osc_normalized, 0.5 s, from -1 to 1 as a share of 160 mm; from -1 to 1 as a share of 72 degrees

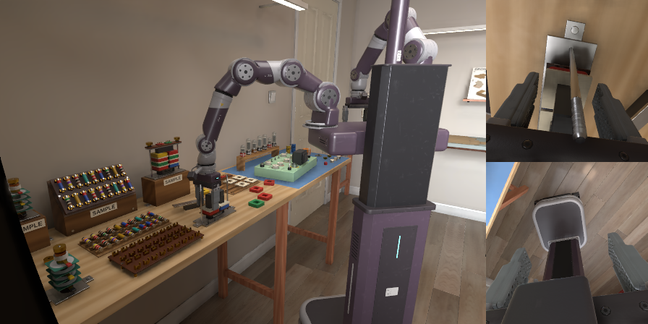R 334 -101 303, 0 0 -100, 0 -100 0, 94. L 20 619 65, 0 0 -100, 72 70 0, 65. Base. Camera -1019 647 498, 96 -15 -26, -15 -99 0

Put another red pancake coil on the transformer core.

[-0.001, -0.002, 0.000, 0.000, 0.000, 0.000, -1.00, 0.041, -0.059, 0.566, 0.003, -0.001, 0.003, -0.38, 0.000, 0.000, 0.000]
